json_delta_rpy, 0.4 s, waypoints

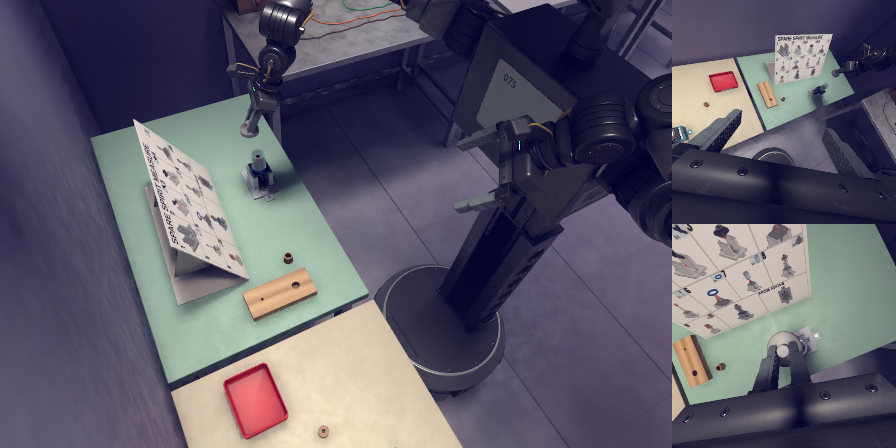R 545 -468 270, 38 -9 -92, -24 -97 -1, 14. L 387 102 578, 46 -50 -73, -61 -78 16, 110. Base. Camera 850 426 1162, -32 -47 -82, -87 49 6

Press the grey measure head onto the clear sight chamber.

{"right": {"position": {"x": 4.7, "y": 4.3, "z": 0.0}, "rotation": {"roll": -0.2, "pitch": 0.2, "yaw": -0.9}, "grip": 0.00}, "left": {"position": {"x": 1.7, "y": 2.6, "z": -0.9}, "rotation": {"roll": -0.1, "pitch": 0.1, "yaw": 0.0}}, "base": {"forward": -7.4, "left": 0.1, "turn_left": -1.9}}
